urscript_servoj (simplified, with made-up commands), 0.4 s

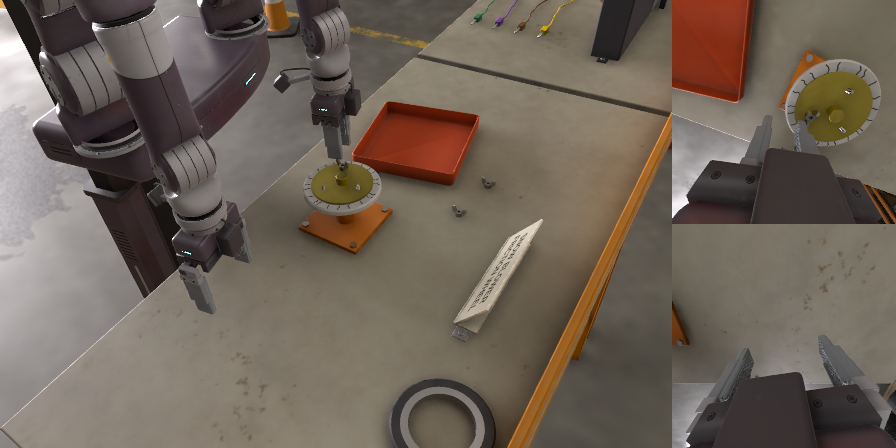R joints 24 14 36 122 0 8 -24, 291 -293 115, 0 0 -100, 0 -100 0, 94. L joints -27 18 31 116 -1 14 32, 328 55 125, 1 0 -100, 7 -100 0, 34. Torso joints 831. Base. Camera 724 -712 750, -35 63 -69, 91 40 -9
right: servoj([0.4239, 0.2449, 0.6312, 2.1322, 0.0025, 0.1344, -0.4268])
right: rq_move(0)
left: servoj([-0.4646, 0.3157, 0.5495, 2.0164, -0.0119, 0.2456, 0.5506])
left: rq_move(163)
set_torso([0.831])
set_base([0.000, 0.000, 0.0000])

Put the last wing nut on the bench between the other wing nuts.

right: servoj([0.4221, 0.2452, 0.6309, 2.1317, 0.0011, 0.1345, -0.4236])
left: servoj([-0.5092, 0.3767, 0.5138, 1.9253, 0.0088, 0.3134, 0.5738])
left: rq_move(217)
set_base([0.000, 0.000, 0.0001])
